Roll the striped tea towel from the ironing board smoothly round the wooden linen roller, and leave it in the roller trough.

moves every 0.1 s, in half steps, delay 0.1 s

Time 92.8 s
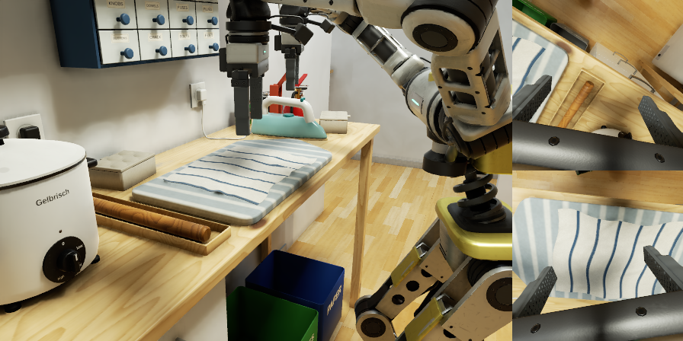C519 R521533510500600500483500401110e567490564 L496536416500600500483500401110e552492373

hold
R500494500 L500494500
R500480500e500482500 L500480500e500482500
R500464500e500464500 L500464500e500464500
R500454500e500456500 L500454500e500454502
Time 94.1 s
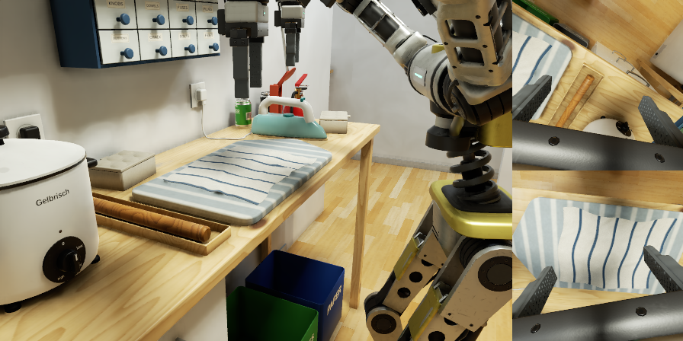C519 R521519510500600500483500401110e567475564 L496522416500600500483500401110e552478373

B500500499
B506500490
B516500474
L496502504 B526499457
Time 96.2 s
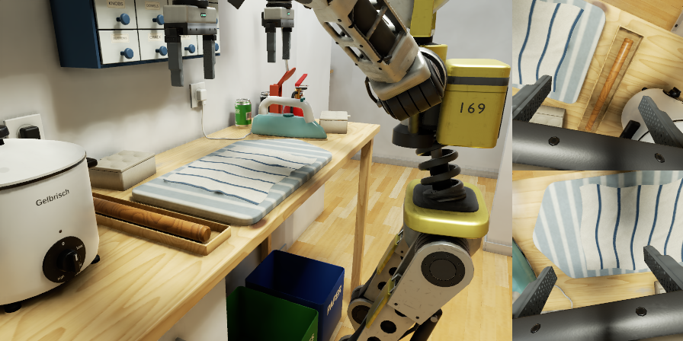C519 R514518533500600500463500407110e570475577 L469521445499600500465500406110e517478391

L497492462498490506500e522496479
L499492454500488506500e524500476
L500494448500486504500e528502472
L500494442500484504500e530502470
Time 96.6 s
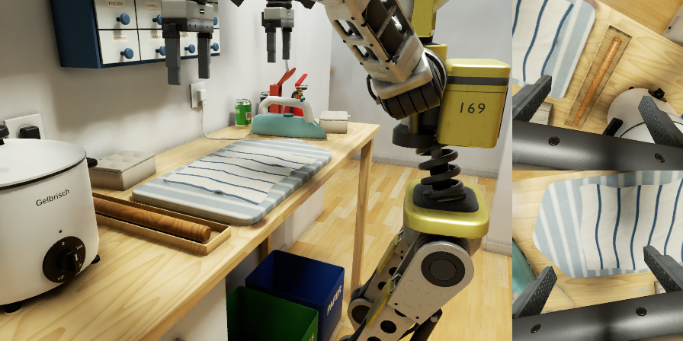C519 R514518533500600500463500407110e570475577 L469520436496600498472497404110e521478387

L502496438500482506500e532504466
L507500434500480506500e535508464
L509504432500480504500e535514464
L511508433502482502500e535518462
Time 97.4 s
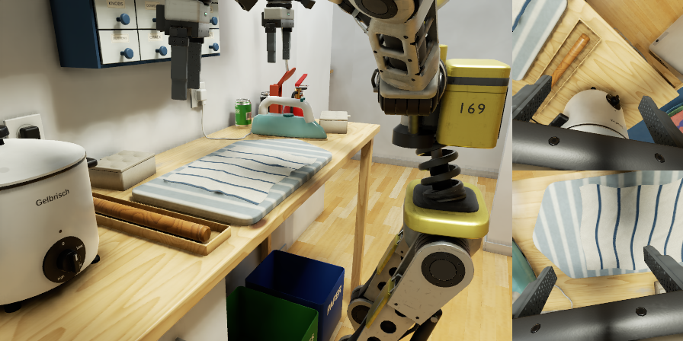C519 R514518533500600500463500407110e570475577 L472522408490600500500500400110e536484371

L519538457508486499500e526542468
L518542465508488497500e522546469
L516546475508492497500e516550473
L513550487510494495500e508552478
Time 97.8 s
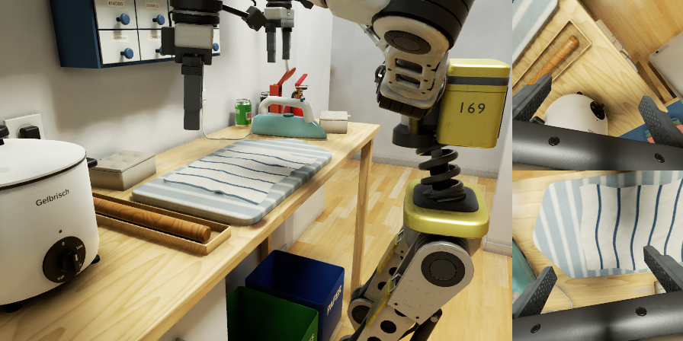C519 R514518533500600500463500407110e570475577 L475529399491599505510506401110e542494363

L510550499510496495500e503552482
L509552509508500495500e497554486
L507554519506506494500e491554489
L504552528506508494500e482554495
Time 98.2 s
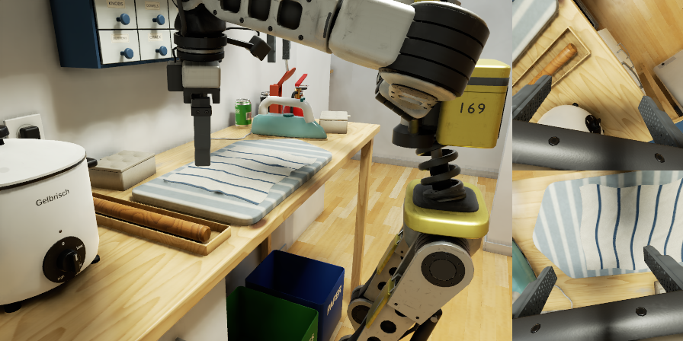C519 R514518533500600500463500407110e570475577 L478541398495599513514513402110e543506359

L501550536506512494500e478550498
L501548542502516496500e470544504
L501546548500518496500e463538507
L498540552498520496500e459536515
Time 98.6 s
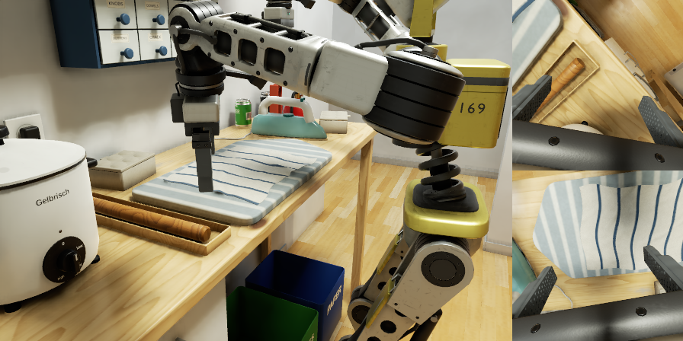C519 R514518533500600500463500407110e570475577 L479552405500599517505517402110e538516359

L496534552496522498500e457530517
Re500500500 L498530552494522500500e459520519
L498524550492522501500e458512521
Re500502500 L498516552490524503500e456502525
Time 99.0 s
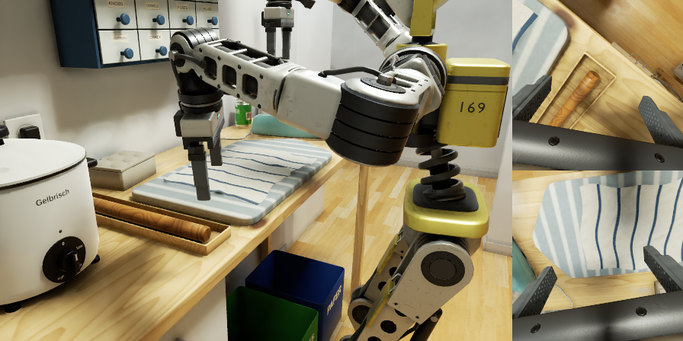C519 R514518533500600500463500407110e570475577 L479560416504599514490514402110e529523362

L499514546490524503500e458498525
Re502500500 L497508536490522503500e466492524
L498508530488520505500e468488526
Re500496498 L496502528487518507500e470484522
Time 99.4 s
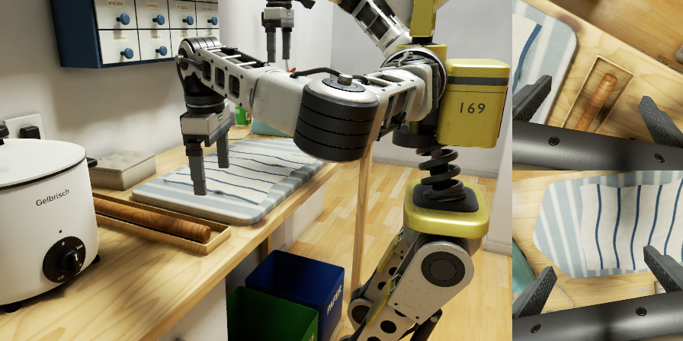C519 R514518533500600500463500407110e570475577 L478563425503600507474507404110e520523368

L498502524487516507500e477484520
L497498518487514507500e478484521
L497498514488512505500e481482519
L497496510488512505500e485480515
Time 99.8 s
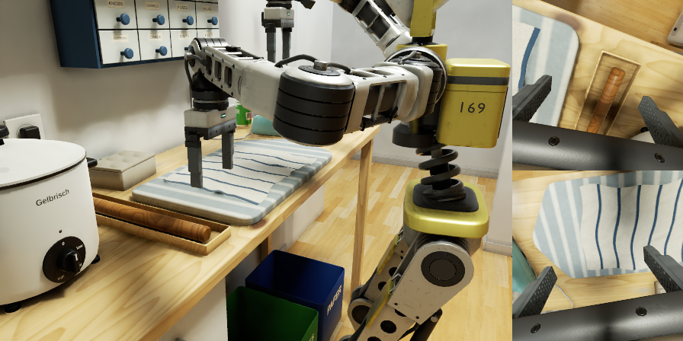C519 R514518533500600500463500407110e570475577 L478564431498600495461495408110e515519372

L495496508490510505500e487480515
L496498506492508505500e491486509
L498498504494506504500
L500498502494504502500
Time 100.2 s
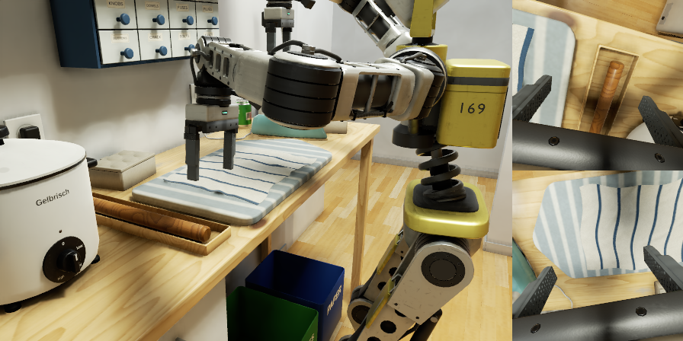C519 R514518533500600500463500407110e570475577 L477563433493599487454486412110e512515376

L498498502496502502500
hold
hold
hold
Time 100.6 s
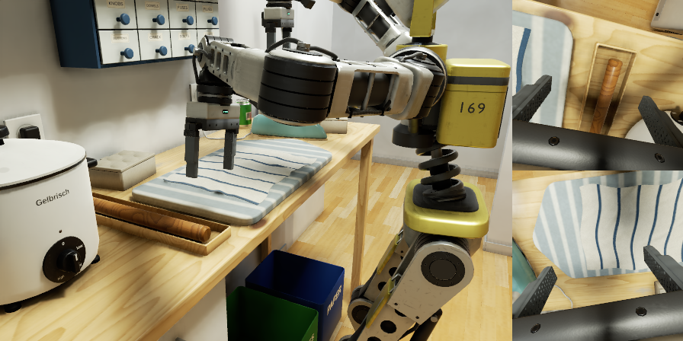C519 R514518533500600500463500407110e570475577 L476562434492598485452482414110e511515377

R496508506500516500496 L463506509500500500482e485492517
R493516512500532500492 L426510519500500500465e467486540
R489518515500536500500 L412512524
R491518513500536500495 L414514524500500500478
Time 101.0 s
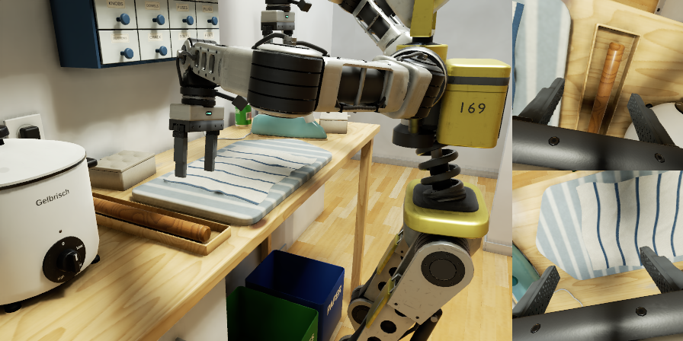C519 R513521535500600500449500414102e571475577 L466564437492598485452483414075e507513381

R491518511500538500500 L414514524
R491518513500538500496 L414514524502500502488
R491518515500536500500 L424520519
R491516513500536500496 L437530514500500502496
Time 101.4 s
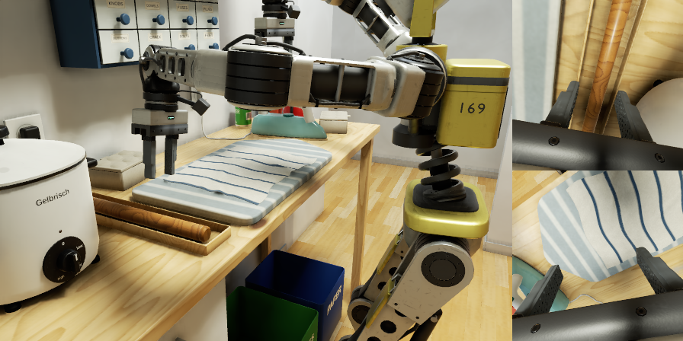C519 R511524538500600500427500432093e571476578 L448567442492599485453483414046e499513393

R491516511500536500500 L456542505
R491516511500534500500 L472548500
R495510508500522500500 L486532499
hold
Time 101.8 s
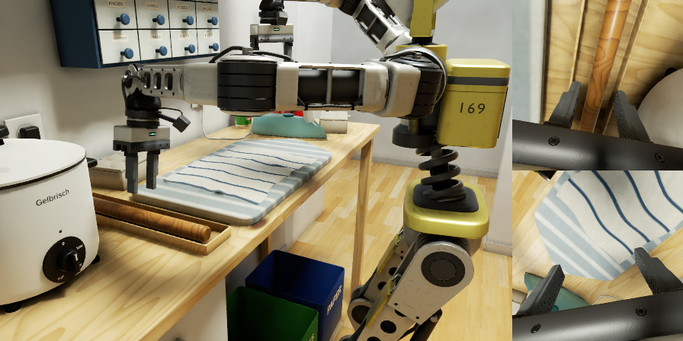C519 R509528540500600500412500453089e570476578 L439576443492598485453483414042e495517400

L500500500
R500500500
hold
hold
R496508506500516500496e504494496 L498520496e500500500
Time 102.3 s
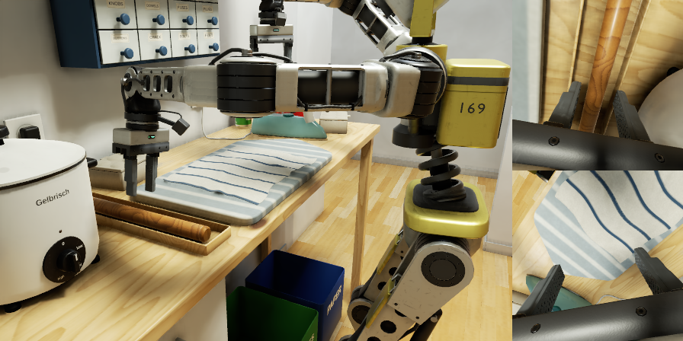C519 R509528541500600500411500454089e570476578 L439576443491598485453483414042e495518401

R493516512500530500492 L497540490
R491518513500536500500 L495548490
R491518513500538500495 L497546492
R491518513500538500500 L496538494
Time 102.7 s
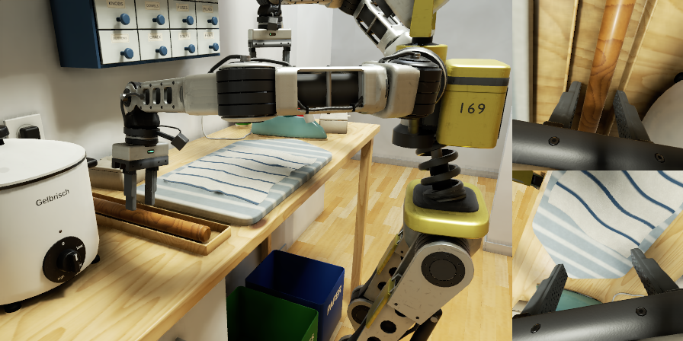C519 R507531543500600500403500474076e571476578 L438585441492598485453483414042e495520400

R491518513500536500496 L496530496500500500480
R491516513500536500500 L498518498
R491518513500536500496
R489518513500536502500e498496496
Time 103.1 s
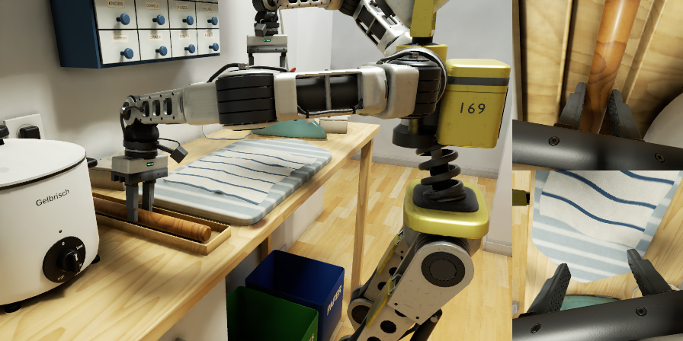C519 R506535546500600500400500503068e570476578 L438589440492598485453482414030e495523401

R489518513502538500496 L502500502
R491516511500538500500 L502484504
R491518513500536500497 L504464506500500500490
R491518515500536502500 L503450508
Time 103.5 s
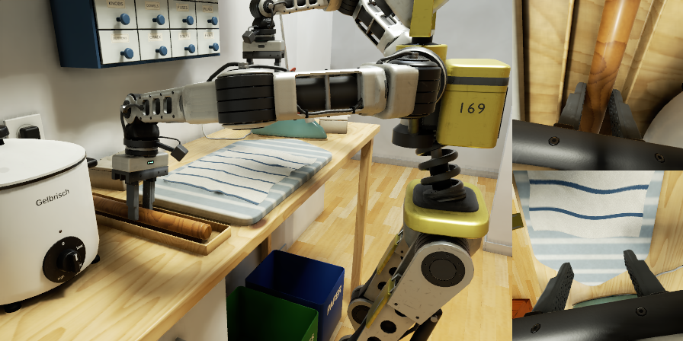C519 R504539548500600500404500527064e569476577 L438589440492598485453482414030e495522401

R491518513500536502497e495514510 L503450508
R491518513500536502500e495516512 L504452506
R491516513500534502500 L504456506
R495510508500522502500 L502472504
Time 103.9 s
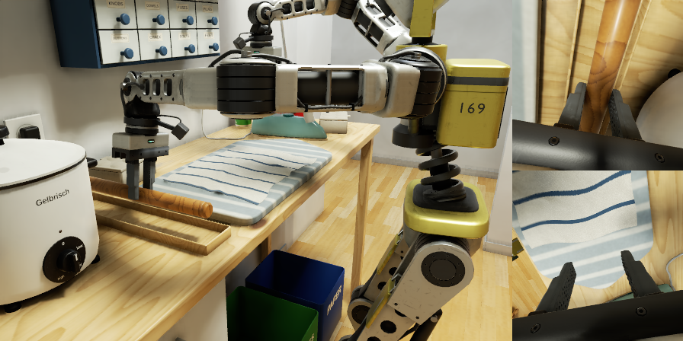C519 R502543552499600500415499553058e568478579 L439578442492598484453482414029e495518401

L502490502
R500500500500500500500
hold
R500500500500502500497 L506498502502500500500
R496508506500514500500e496510506 L537490515504502498500
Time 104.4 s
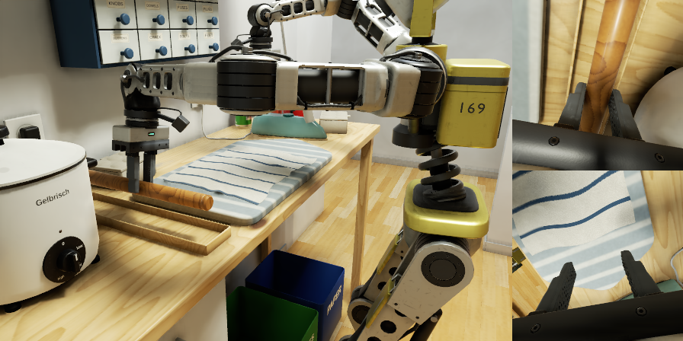C519 R501544553498600500421499561058e568479579 L439575443492598484453482414029e495517401

R493516512498528500496e495518512 L572482529504502498500
R491518513498536502500e495516510 L588478538504500498500e514486473
R491518513500538504500 L589480540504500496500e511484481
R491520513500538502500e497516510 L585486546504500494500
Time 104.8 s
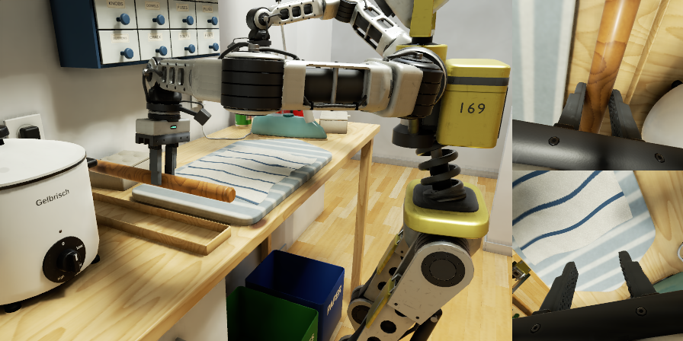C519 R500547555498600499433499574053e567481580 L452572448492599487452485414029e497515396

R491520515500536502496e495520514 L578492554504500496500
R489520515500536502500 L571496567506502496500
R489518515500536504500 L567500577506502496500
R489518513500536504500 L562508585504502496500
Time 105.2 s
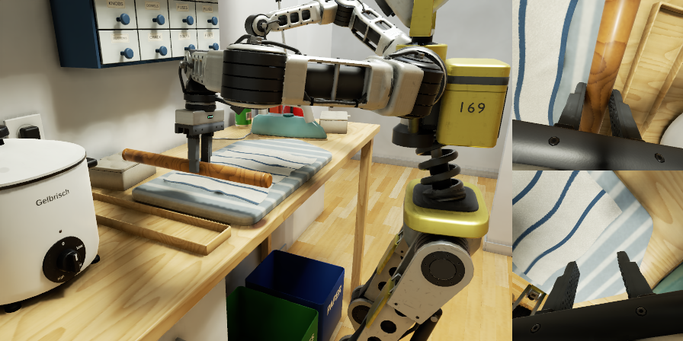C519 R497551558496600500457498590049e566484582 L469570460495599491451490413029e497513397

R491518515498536504495e497518510 L558510590504500498500
R491520515498538502500e495520510 L556510592506500496500
R491520515500538502500 L555510594506502496500
R489518513500536504500 L556510592506502498500e486496581
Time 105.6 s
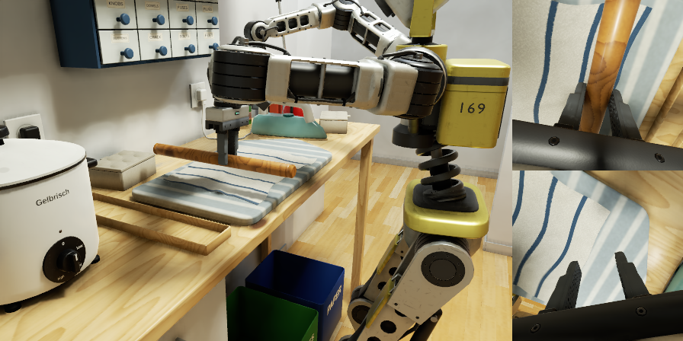C519 R496555561494600500480498598044e566487584 L481572476496600494451493413029e492514410

R489520513500536504496e495518508 L556510590506502498500
R491520515500536502500e493522510 L554510590
R491518515500536502500 L552514588504500498500
R491518515500536502500 L547518577504500498500
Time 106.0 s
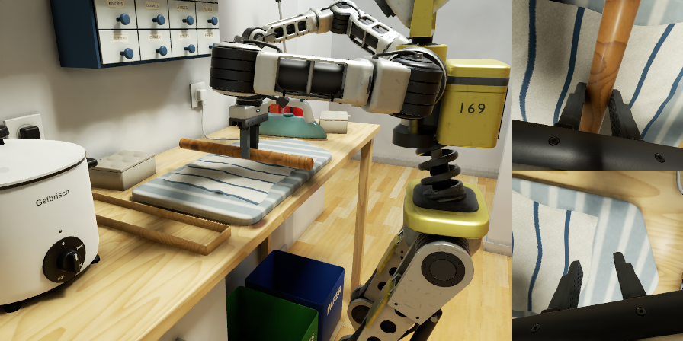C519 R493559564492600502512499599040e564490585 L495574499498600498450497414029e490514429

R489518513500536502495 L538522565504500498500
R489520513500536504500 L529530548
R491518513500534504500 L520534535
R495510508498522502500 L511530521502502500500
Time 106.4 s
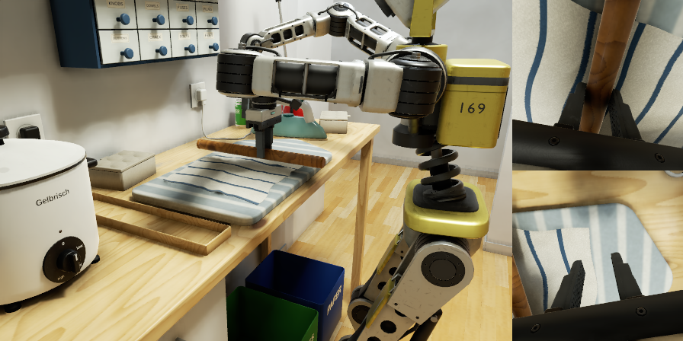C519 R491564567491600504539499592035e563492584 L504580513500600500450500414029e491518443

L505524508502502500514
L502512502
hold
hold
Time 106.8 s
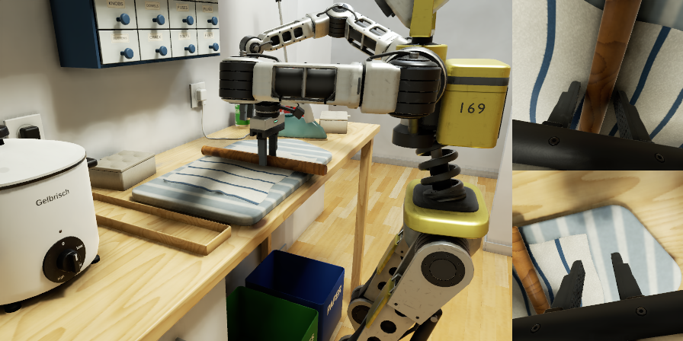C519 R490565568491600504548500588035e562492584 L506585516500600501449500414043e492521446

hold
hold
hold
hold
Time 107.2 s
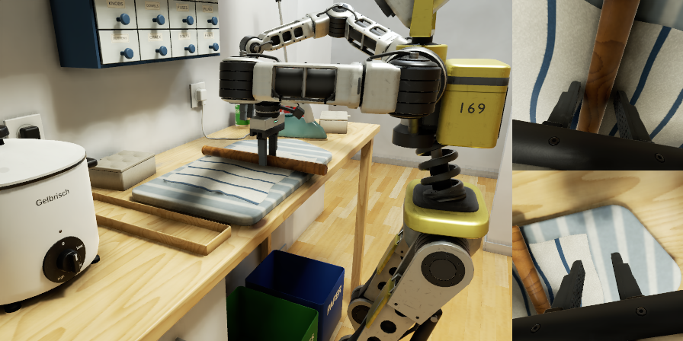C519 R490565568491600504547500588035e563492584 L506585517500600501449500414043e492521446

R500500502502500500500 L500474500
R500502500502502500500 L502452502498498500497
R497514492500502498500 L515452509
R495526484498500496500 L533466518500498500497
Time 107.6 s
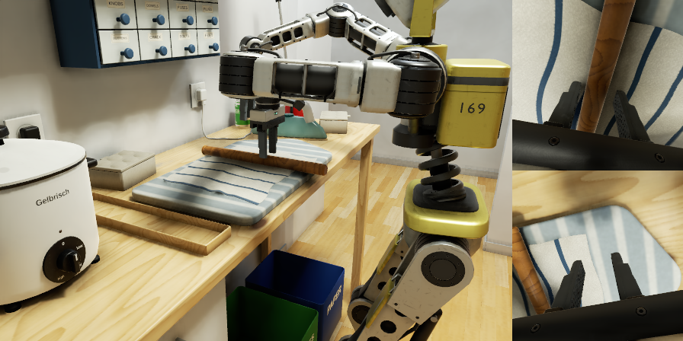C519 R490565568491599505548500588035e562492584 L506578517500600500450500413040e492518446

R493532479498500496500 L550484526
R493532479498500496500 L560498530500498500500e515492545
R493534481496500496500 L566504533e519490549
R493534479496500494500 L566506533500498500496e520500552
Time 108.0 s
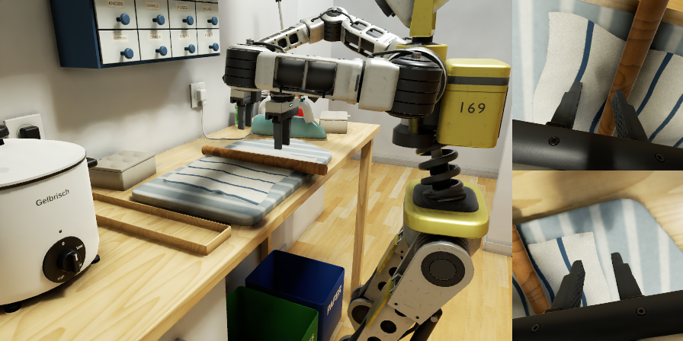C519 R489572564495600504548499588035e558495582 L517575523500600500451500413039e494515453

R493532479 L560510530500496500500e519504543
R491530479498500496500 L548518523
R493532481496500496500 L529530514
R493530481496500496500 L514538507
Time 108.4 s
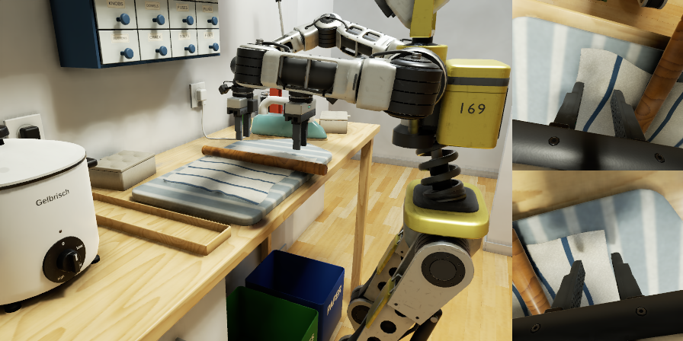C519 R487579560498600502548499588035e553499579 L529578528499600500453499412035e499516463

R495518488 L504526502
hold
hold
hold
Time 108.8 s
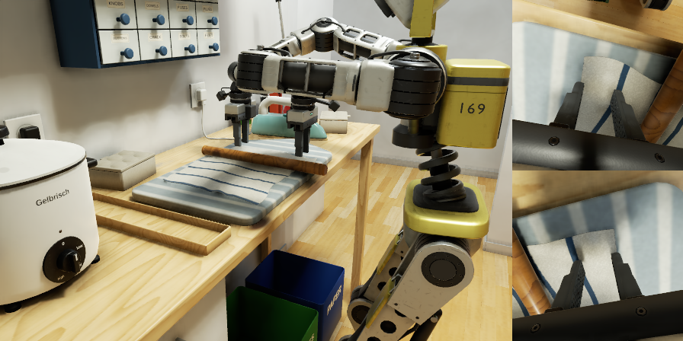C519 R486583557500600500548500588035e551502578 L530583529500600500453500412035e499519465

R500502502 L498502500
R500510502500498500500 L498508500
R502516502 L500516498
R500514502 L500520498500500498500
R500510502 L498520498
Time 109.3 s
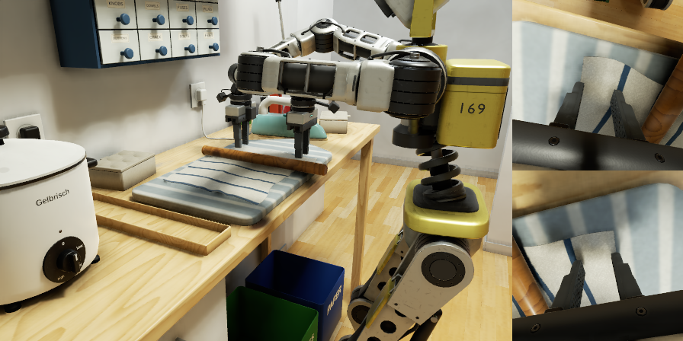C519 R486584558500600500547500588035e550503578 L530584529500600500452500412035e499520465

R500506500 L498514498
L500508500
R500502500 L500508500
R500504500
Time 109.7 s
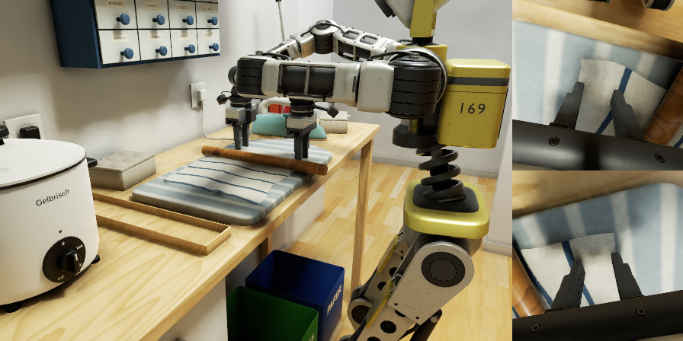C519 R486586558500600500547500588035e550504578 L530587529501600500453501412035e499521464

R498504498 L500506496
R498504496500500500494 L498506494500500500491
R496502496 L496506494
R496500494500500500489 L495506492500500500493
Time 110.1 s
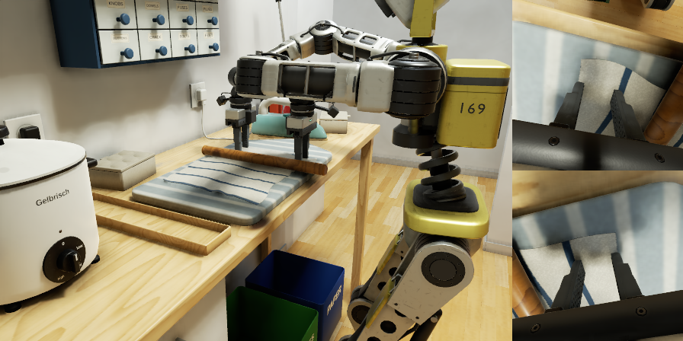C519 R486587558500600500547500588035e550504578 L530587528501600500452501412035e499521464

R496500494 L495506492
R496502494500500500493 L497508492498500500493
R494502494 L497508492
R494502494500500500494 L497508490498500500495
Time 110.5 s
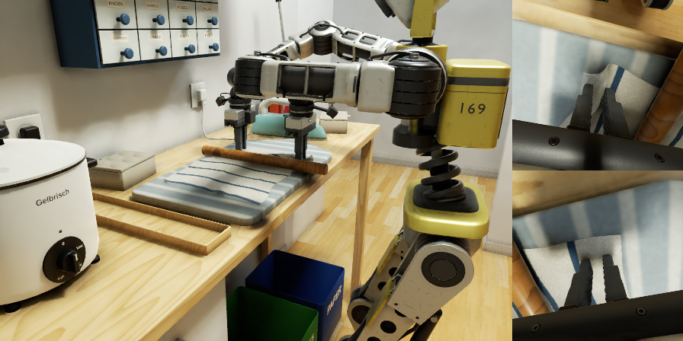C519 R486587556500600500547500588015e549505577 L529587527500600501453501412014e498521462

R496504494 L495508490
R498506494500500498497 L495506492500500500497
R498506496 L496508494
R498506498498500500506 L498508496498500500500
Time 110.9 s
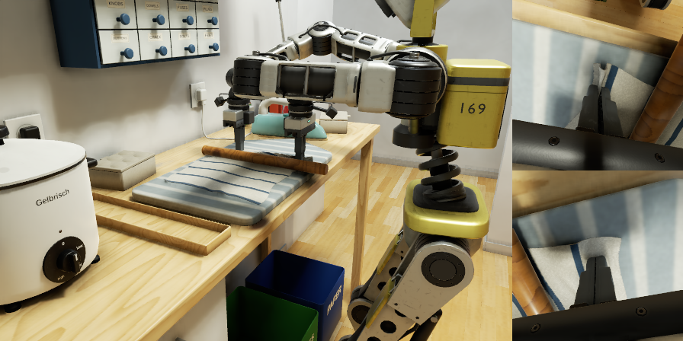C519 R485587555500600501548499588000e548505575 L528587525500600501452501412002e497521461

R498508498 L498508496
R500508500
hold
hold
hold
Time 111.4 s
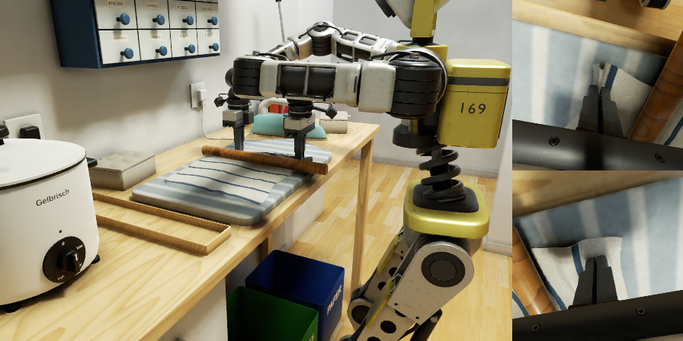C519 R484587554500600500548500588002e548505575 L528587525500600501452501412002e497521461

hold
R500500500
R500492500500500500519
R500488502
R502488506500500500533
R502490506
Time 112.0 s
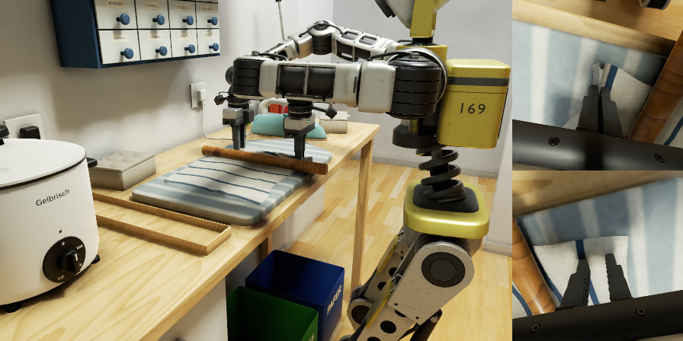C519 R485586554500600500548500588021e548504576 L528587525501600501452501412002e497521460

R502490504
R502494502
hold
hold
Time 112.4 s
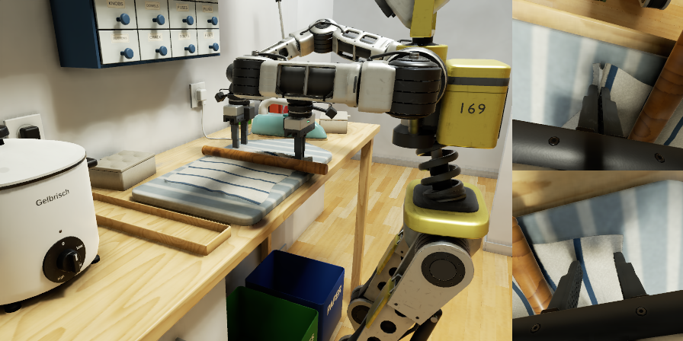C519 R485584555500600500548500588040e549503576 L528587525501600501452501412002e497521460

hold
R500510502
R500518504
R502522506
R502520506502500500500
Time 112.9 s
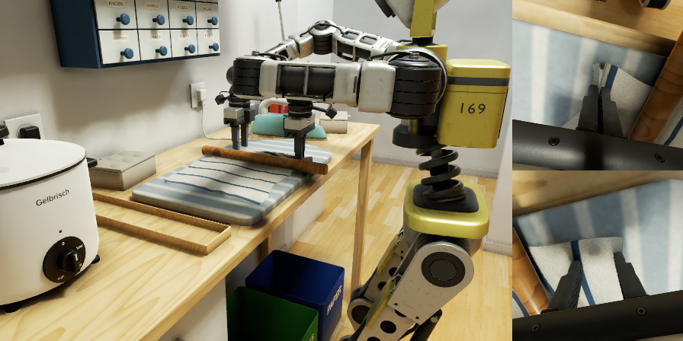C519 R485586556500600500548500588040e549504577 L528587525501600501452501412002e497521460

hold
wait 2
R500508500
R498508498
R498508496500500498490
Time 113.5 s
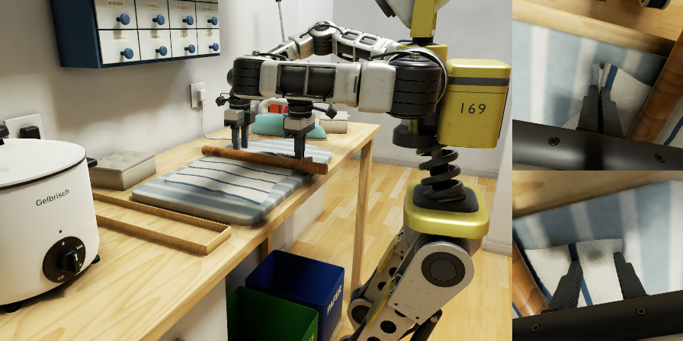C519 R485587556500600501548499588040e549505577 L528587525500600501452501412002e497521460

R496508494500500498490
R497508492500500498490
R497508492
R497508492498500500490
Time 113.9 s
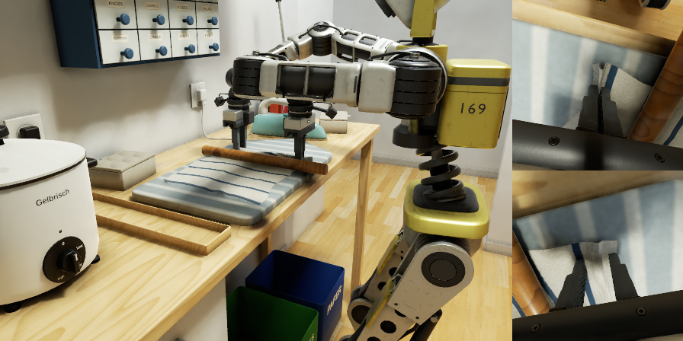C519 R485587555500600501548499588029e548505575 L528587525500600501452501412002e497521460

R497508492498500500490
R497510492500500500494
R495510492
R497510492500498498495
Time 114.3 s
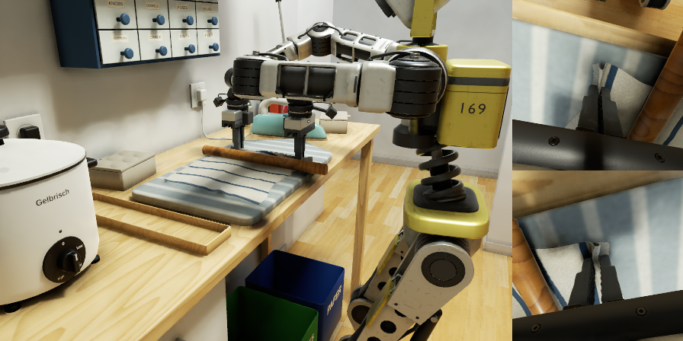C519 R484587554500600501548499588009e547506575 L528587525500600501452501412002e497521460

R498508494500500498495
R498508496498500500504
hold
R500508498500500500497
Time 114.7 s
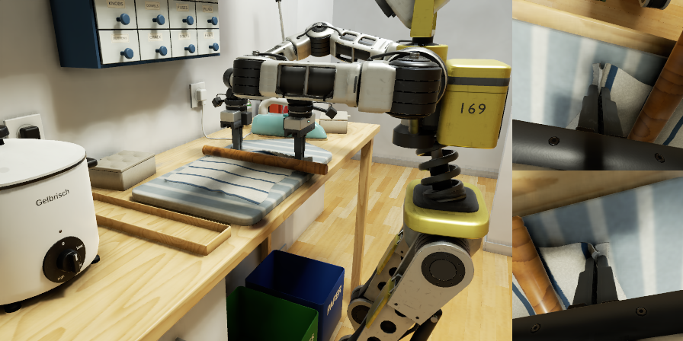C519 R483587553500600501548499588002e546506574 L528587525500600501453501412002e497521460

hold
R500508500500500498504
hold
hold
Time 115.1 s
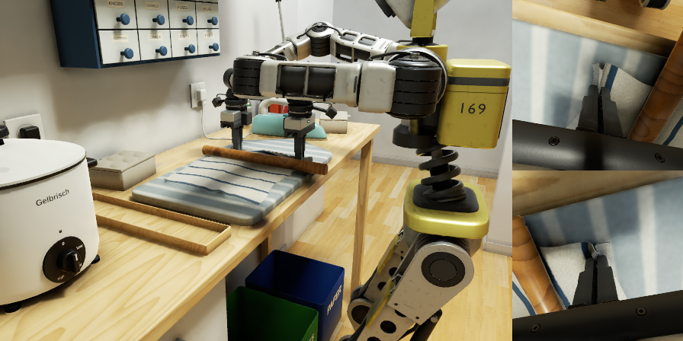C519 R483587552500600501548499588002e546506574 L528587525500600501452501412002e497521460

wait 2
R500506500498500500497 L498506498
R500502500 L498502498
R500488500 L500488498
R498472498500500502508 L500472498
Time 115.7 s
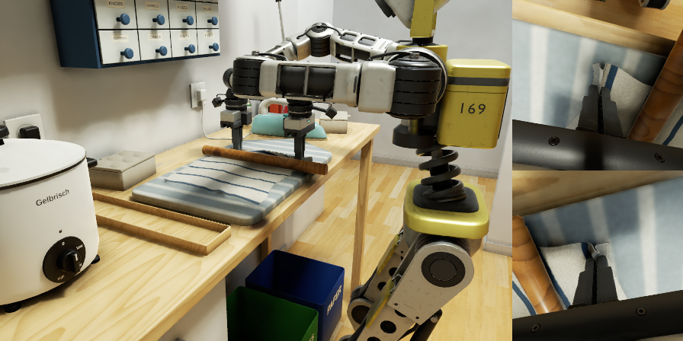C519 R483587552500600500548500588002e547506574 L528587525501600500453500412002e497521460

R496460494 L496462494
R495458488504500500500 L495460488504500498500
R489460481508500501500 L489460483510500495500
R488464475512500503500 L488464477515500493500
